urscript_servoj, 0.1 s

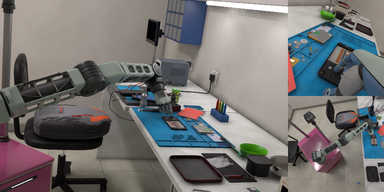R joints -64 70 44 34 98 -96 -42, 615 742 23, 27 25 -93, 72 -70 2, 25, tips 12 13 104, 13 65 105, 6 37 63, -8 34 55, -18 33 50. Camera 1318 -752 521, -48 84 -25, 85 52 13
servoj([-1.1188, 1.2227, 0.7606, 0.5925, 1.7091, -1.6816, -0.7323])
rq_move(174)
set_thumb([0.012, 0.013, 0.104])
set_index([0.013, 0.065, 0.105])
set_middle([0.006, 0.037, 0.063])
set_ring([-0.008, 0.034, 0.055])
set_little([-0.018, 0.033, 0.050])

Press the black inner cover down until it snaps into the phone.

servoj([-1.1190, 1.2304, 0.7606, 0.5928, 1.7093, -1.6764, -0.7269])
rq_move(175)
set_index([0.013, 0.066, 0.105])
set_middle([0.006, 0.037, 0.062])
set_ring([-0.009, 0.034, 0.055])
set_little([-0.017, 0.032, 0.049])
